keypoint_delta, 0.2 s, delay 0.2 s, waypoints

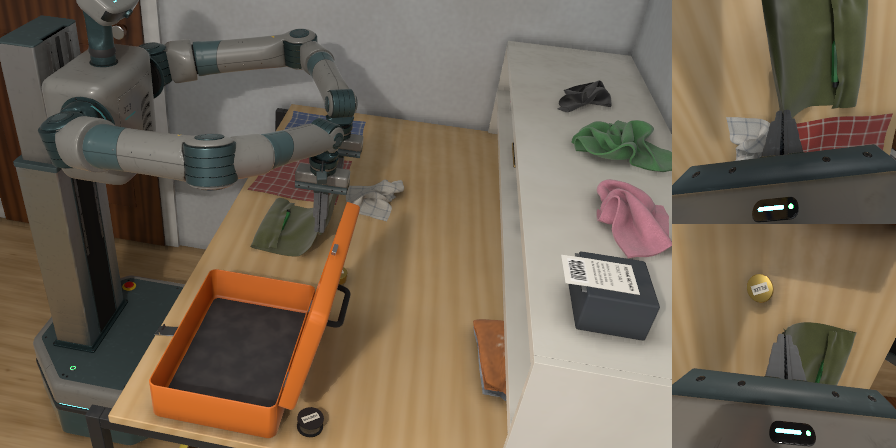R 21 975 1386, 1 100 0, -98 1 18, 2. L 59 975 1574, 0 100 0, -98 0 18, 2. Base. Camera 1068, 4 57 82, 100 -6 0

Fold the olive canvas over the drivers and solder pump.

R465465505504500501495500503 L465465507495500500504500498 B500500500
